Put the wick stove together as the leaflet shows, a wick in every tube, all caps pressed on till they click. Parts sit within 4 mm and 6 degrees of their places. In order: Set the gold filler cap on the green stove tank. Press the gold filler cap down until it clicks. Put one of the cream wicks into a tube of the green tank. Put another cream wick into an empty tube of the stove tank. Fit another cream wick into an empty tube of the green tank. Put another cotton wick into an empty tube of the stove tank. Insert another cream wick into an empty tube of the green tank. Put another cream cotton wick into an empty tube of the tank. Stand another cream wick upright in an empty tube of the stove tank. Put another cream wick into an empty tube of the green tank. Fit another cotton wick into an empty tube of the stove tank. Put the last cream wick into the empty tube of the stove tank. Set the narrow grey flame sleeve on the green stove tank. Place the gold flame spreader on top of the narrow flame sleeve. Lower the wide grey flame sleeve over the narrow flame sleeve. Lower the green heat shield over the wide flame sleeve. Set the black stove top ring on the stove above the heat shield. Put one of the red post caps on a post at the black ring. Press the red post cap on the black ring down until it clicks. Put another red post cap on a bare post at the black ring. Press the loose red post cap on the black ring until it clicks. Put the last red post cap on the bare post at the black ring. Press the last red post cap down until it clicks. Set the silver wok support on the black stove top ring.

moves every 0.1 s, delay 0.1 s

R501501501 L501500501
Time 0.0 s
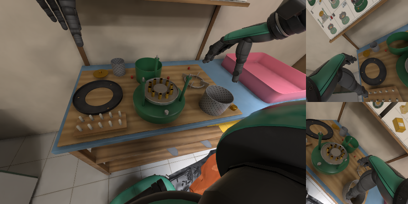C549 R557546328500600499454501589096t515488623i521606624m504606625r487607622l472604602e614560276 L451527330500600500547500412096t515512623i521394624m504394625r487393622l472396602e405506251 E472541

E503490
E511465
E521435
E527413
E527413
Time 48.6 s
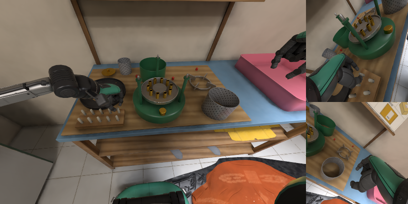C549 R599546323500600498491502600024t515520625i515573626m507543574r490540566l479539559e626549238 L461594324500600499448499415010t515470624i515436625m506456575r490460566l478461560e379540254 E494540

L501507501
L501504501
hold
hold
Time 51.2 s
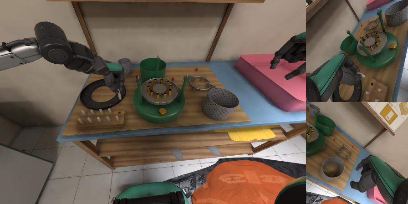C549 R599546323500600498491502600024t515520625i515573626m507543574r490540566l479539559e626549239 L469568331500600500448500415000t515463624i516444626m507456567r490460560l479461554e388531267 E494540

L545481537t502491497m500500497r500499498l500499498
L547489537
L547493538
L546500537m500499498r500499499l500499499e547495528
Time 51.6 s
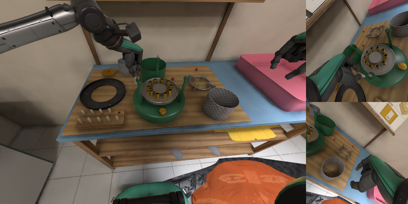C549 R599546323500600498491502600024t515520625i515573626m507543574r490540566l479539559e626549238 L487560345500600499448499415000t515463624i516444626m507456564r490459557l478460552e406528283 E494540

L542505534e544497522
L530511524
L516514514r499499499l500499500
L505512507
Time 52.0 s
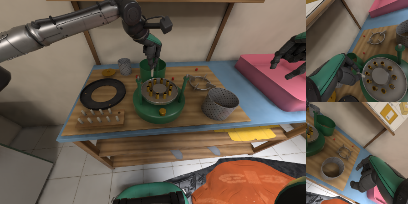C549 R599546323500600498491502600024t515520625i515573626m507543574r490540566l479539559e626549238 L501562356500600499448499415000t515463624i516444626m507455563r490458557l478459551e419528289 E494540

L502507503
hold
hold
hold
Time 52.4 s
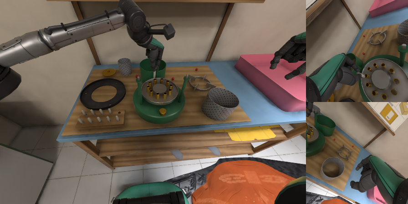C549 R599546323500600498491502600024t515520625i515573626m507543574r490540566l479539559e626549238 L502565357500600499448500415000t515463624i516444626m507455562r489458556l478458551e420529290 E494540

hold
hold
L501502501500499498500
L502505500500500496500
L502507500
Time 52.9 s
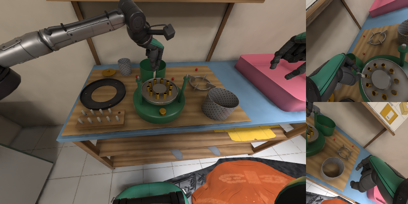C549 R599546323500600498491502600024t515520625i515573626m507543574r490540566l479539559e626549238 L502565358502600500449501414000t515463624i516444626m507455562r489458556l478458551e419530290 E494540

L502508501
L501509501
L501511501
L501513501
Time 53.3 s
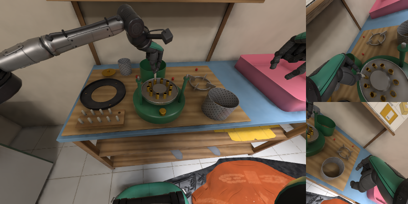C549 R599546323500600498491502600024t515520625i515573626m507543574r490540566l479539559e626549238 L503568357504600500448502415000t515463624i516444626m507455562r489458556l478458551e418532289 E494540

L501513501
L501510501
L501506501
L501503501
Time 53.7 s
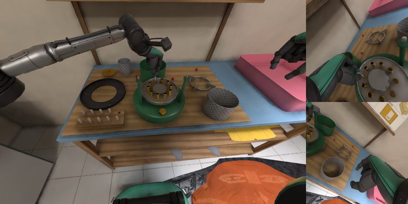C549 R599546323500600498491502600024t515520625i515573626m507543574r490540566l479539559e626549238 L503573357504600500448502415000t515463624i516444626m507455562r489458556l478458551e418533289 E494540

L501503501
hold
hold
hold
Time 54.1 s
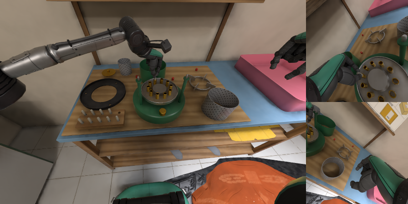C549 R599546323500600498491502600024t515520625i515573626m507543574r490540566l479539559e626549239 L503573358504600500448502415000t515463624i516444626m507455562r489458556l478458551e418534289 E494540

Lt501496499i501505499
Lt499500500i500501500
Lt500501500i500499500
Lt500501500i500498500
Lt501502500i500498500
Lt500503500i499497500
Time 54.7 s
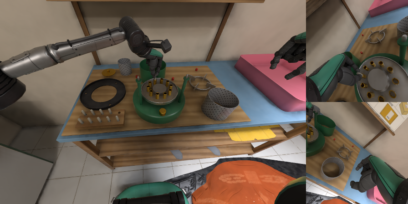C549 R599546323500600498491502600024t515520625i515573626m507543574r490540566l479539559e626549239 L503573358504600500448502415002t515465624i516442626m507455562r489458556l478458551e418534289 E494540

Lt500507500i499493499m500501504r500500503l501502502
Lt500505500m500500505r500501504l500501503
Lm500501508r501503504l501502505
Lm500500504r500501505
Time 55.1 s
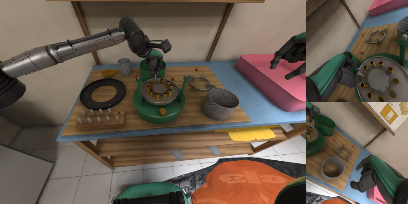C549 R599546323500600498491502600024t515520625i515573626m507543574r490540566l479539559e626549238 L503573358504600500448502415011t515471625i515436625m507455567r490458559l478459554e418534289 E494540

L501496501r500500504
L501488500i500501500m499500502r500500504l500500502
L498477498r500500502e497487499
L494466494500501500500r500500502l500500502e493483497
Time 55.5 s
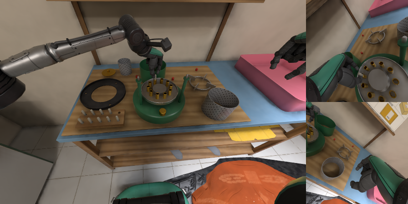C549 R599546323500600498491502600024t515520625i515573626m507543574r490540566l479539559e626549238 L503570357504600500448502415011t515471624i515435625m506456571r490460564l478460557e418532289 E494540

L487461486500503500500m500500502e484483492
L479462476500504500500m500500502
L470470468500504501500l501500501
L464480462500504501500m500500502
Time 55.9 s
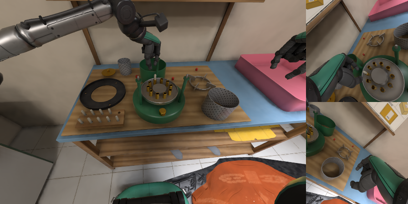C549 R599546323500600498491502600024t515520625i515573626m507543574r490540566l479539559e626549238 L496556350504600500445502417011t515471624i515435625m506456573r490459566l478461559e408526284 E494540

L462488460499505501500
L462494459499505501500
L463502459499505502500e460504464
L463511460499506502500e461507460
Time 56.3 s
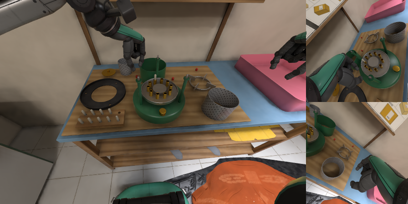C549 R599546323500600498491502600024t515520625i515573626m507543574r490540566l479539559e626549238 L481551334503600501440502420011t515471624i515436625m506456574r490459566l479461559e392527272 E494540

L466522463499506501500e465510458
L470534467499505501500
L476544474499505501500
L482551480499505501500
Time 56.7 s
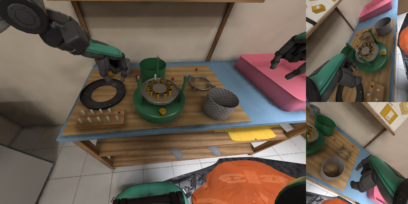C549 R599546323500600499491501600024t515520625i515573626m507543574r490540566l479539559e626549239 L468560320502600501434502425011t515471624i515436625m506456574r490459566l479461559e380532256 E494540

L488554486499505501500
L493556491499504501500
L496554495499504501500
L498547498
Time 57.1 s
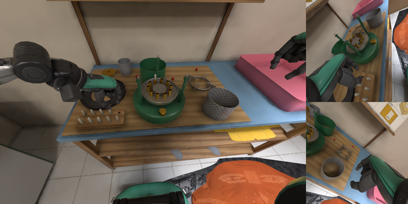C549 R599546323500600498491502600024t515520625i515573626m507543574r490540566l479539559e626549239 L463582314501600500430500429011t515471624i515436625m506456574r490459566l479461559e377539248 E494540

L499537500
L501526501500501500500
L501516501
L501508501e499497500
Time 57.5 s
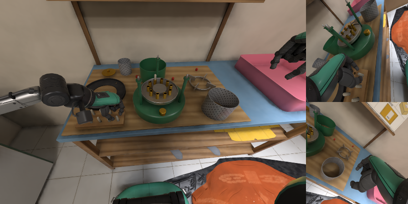C549 R599546323500600498491502600024t515520625i515573626m507543574r490540566l479539559e626549238 L462596314500600499428500431011t515471624i515436625m506456574r490459566l479461559e377543248 E494540

Le499497500
hold
hold
hold
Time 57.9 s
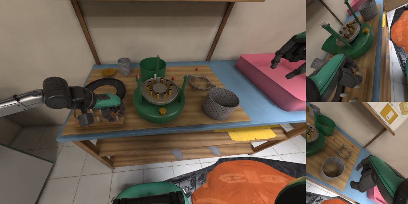C549 R599546323500600498491502600024t515520625i515573626m507543574r490540566l479539559e626549238 L462596314500600500428500431011t515471624i515436625m506456574r490459566l479461559e377541248 E494540

hold
L500500501t500497500i500502500
L498500502t500495500i500505500
Lt500495500
Lt500495500i500505500
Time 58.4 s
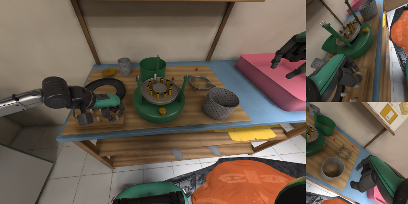C549 R599546323500600498491502600024t515520625i515573626m507543574r490540566l479539559e626549238 L461596314500600500428500431005t515467625i515439625m506456574r490459566l479461559e376541247 E494540

Lt500495500i501505500
Lt500495500i501505500
Lt500498500i500503500
L501499501t500495498i500505498m500500499
